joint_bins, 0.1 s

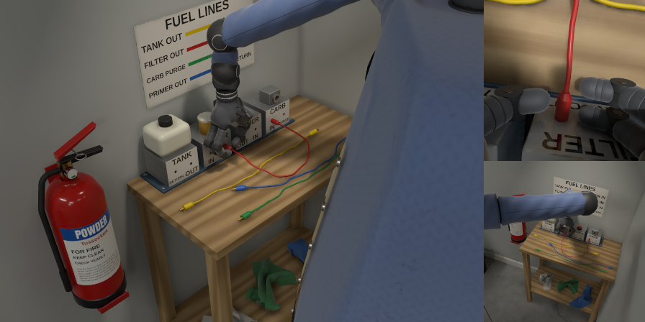R joints 79 75 -106 84 -63 -1 27, 632 -757 45, 1 -2 -100, 32 95 -1, 27, tips 0 -25 159, 15 23 160, -15 25 160. Torso joints 890. Base. Camera 64 424 919, 34 -75 -57, -92 -39 -4

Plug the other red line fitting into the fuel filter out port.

128 128 128 128 128 128 128 43 128 128 128 128 128 128 128 127 128 128 128 128 128
